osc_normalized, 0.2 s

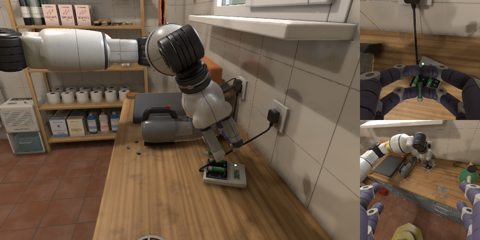R 530 66 469, 16 76 -63, 92 -34 -18, 202, tips 29 -117 235, 29 116 235, -29 116 235, -29 -116 235. L 746 607 98, 23 38 -89, 76 -64 -8, 0, tips 30 12 210, 29 -10 210, -29 -15 211, -29 16 212. Camera 977 36 476, -51 74 -43, 82 58 1

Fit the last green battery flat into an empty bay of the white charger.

[0.001, 0.000, 0.000, 0.000, 0.000, 0.000, -1.00, 0.000, 0.000, 0.000, 0.000, 0.000, 0.000, 0.000, 0.000, 0.000, 0.000, 0.000, 0.000, 0.119, -0.163, -0.033, 0.165, 0.094, -0.353, 1.00, 0.000, 0.000, 0.000, 0.000, 0.000, 0.000, 0.000, 0.000, 0.000, 0.000, 0.000, 0.000]
